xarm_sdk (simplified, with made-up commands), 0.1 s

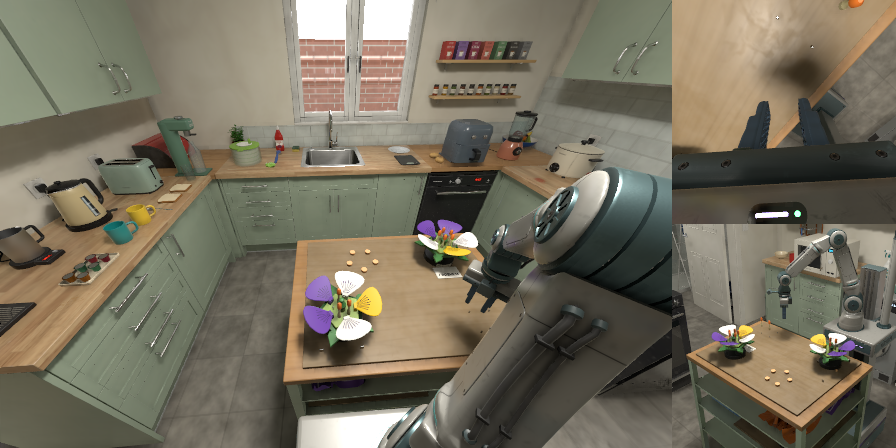R 364 -273 159, 0 0 -100, -75 -66 0, 30. Base. Camera 11 144 707, 81 -5 -59, -6 -100 0
arm.set_servo_cartesian([363.6, -273.4, 159.0, -179.8, 0.0, -48.4])
arm.set_gripper_position(231)
base.move(0.0, 0.0, 0.0)

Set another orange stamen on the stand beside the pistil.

arm.set_servo_cartesian([360.8, -334.2, 140.9, -180.1, -0.4, -52.4])
